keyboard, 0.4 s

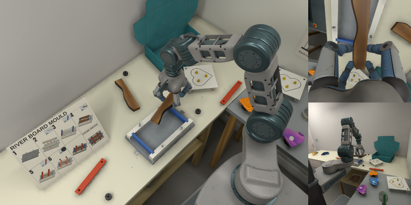R 69 932 654, 4 100 1, -22 0 98, 56, tips 0 -37 156, 38 0 157, 0 38 157, -38 0 157. Base. Camera 1049, -1 83 56, 100 1 0

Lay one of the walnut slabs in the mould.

> a1 x15 ring 0 -1 0 B -58 0 0.0
